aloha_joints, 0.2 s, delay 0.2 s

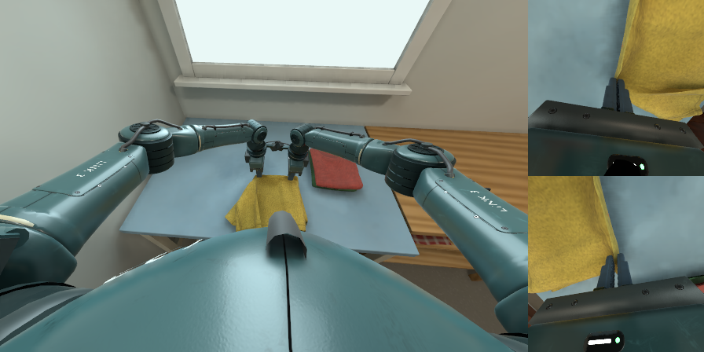R joints 70 9 -96 51 83 -68 -47, 554 -63 52, 0 6 -100, 100 1 0, 7. L joints 72 9 -100 52 86 -68 -45, 553 66 55, -1 -4 -100, -100 -1 1, 2. Torso joints 495. Base. Head 5 52. Camera 104 7 616, 61 5 -79, 9 -100 0
[1.260, 0.160, -1.748, 0.900, 1.501, -1.182, -0.784, 0.02, 1.225, 0.160, -1.684, 0.890, 1.447, -1.191, -0.820, 0.06, 0.495, 0.000, 0.000, 0.000, 0.088, 0.907]

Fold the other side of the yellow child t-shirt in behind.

[1.226, 0.071, -1.724, 0.696, 1.530, -1.193, -0.908, 0.00, 1.196, 0.064, -1.660, 0.674, 1.480, -1.199, -0.952, 0.07, 0.495, 0.000, 0.000, 0.000, 0.089, 0.906]
